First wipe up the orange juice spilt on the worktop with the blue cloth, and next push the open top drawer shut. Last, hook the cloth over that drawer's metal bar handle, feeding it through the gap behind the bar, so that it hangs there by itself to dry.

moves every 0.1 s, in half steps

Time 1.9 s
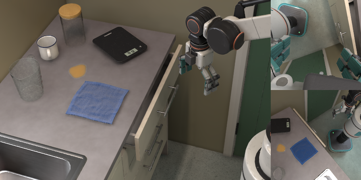C544 R536771535500600500445500584120e608654458

R502498499
R494500502
R484502509
R466506518501502502500
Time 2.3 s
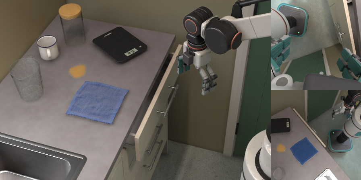C544 R534771536500600500445500584120e606654460

R446512526503504501500
R427516533503504503500
R413520541503504503500
R408522543503504503500
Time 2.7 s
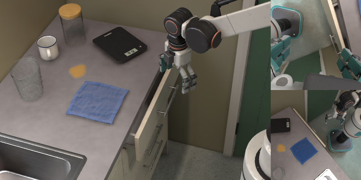C544 R517776544499600502448497585120e594654472

R406520544503504503497
R409520543506504504500
R412520544506504504500
R409518543504504505500
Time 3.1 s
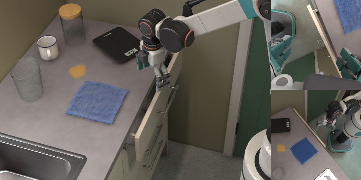C544 R495781554497600506451494587117e577657485

R408518543504504505500
R409520543504504505500
R411520542504504505500
R410518545505504502500
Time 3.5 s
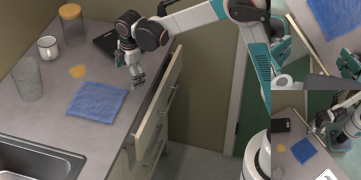C544 R475786564495600508454490588117e562665496

R408518545505504502497
R415518540504504505500
R428514535504504505500
R448510525
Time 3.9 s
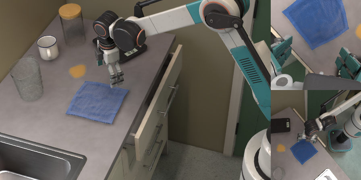C544 R456791573495599511457488589114e548675504

R465504516503502503500
R484500509
hold
hold
